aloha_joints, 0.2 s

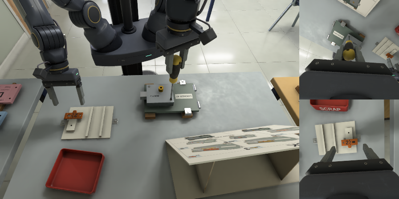R joints 43 15 37 120 119 -33 49, 449 -322 82, 40 -10 -91, -26 -97 0, 88. L joints -11 43 32 63 -39 91 -128, 534 47 230, 3 1 -100, 21 -98 0, 33. Torso joints 422. Base. Camera 870 -126 582, -56 15 -82, 28 96 -2
[-0.185, 0.749, 0.558, 1.095, -0.674, 1.595, -2.232, 0.30, 0.758, 0.264, 0.642, 2.087, 2.077, -0.577, 0.861, 0.80, 0.422, 0.000, 0.000, 0.000]

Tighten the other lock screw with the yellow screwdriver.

[-0.182, 0.754, 0.559, 1.095, -0.675, 1.596, -2.245, 0.21, 0.758, 0.263, 0.642, 2.086, 2.077, -0.578, 0.861, 0.80, 0.422, 0.000, 0.000, 0.000]
